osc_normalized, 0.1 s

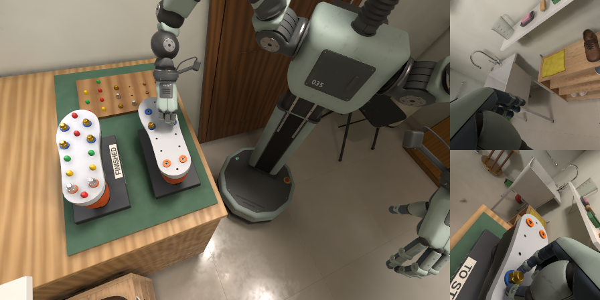R 379 -395 189, 0 0 -100, 89 47 0, 7, tips 13 25 105, 13 54 106, 5 37 62, -8 34 55. L 546 134 380, 0 0 -100, -100 0 0, 81, tips 13 10 103, 18 -89 104, 3 -89 105, -11 -90 102. Base. Camera 750 -158 737, -53 -8 -84, -38 91 15

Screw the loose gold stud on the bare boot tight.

[0.000, 0.003, 0.001, 0.000, 0.000, 0.000, 0.95, 0.001, 0.008, 0.000, -0.001, 0.015, -0.001, 0.000, 0.000, 0.000, 0.000, 0.000, 0.000, 0.000, 0.003, 0.000, 0.000, 0.000, 0.000, -1.00, 0.000, 0.000, 0.000, 0.000, 0.000, 0.000, 0.000, 0.000, 0.000, 0.000, 0.000, 0.000, 0.000, 0.000, 0.000]
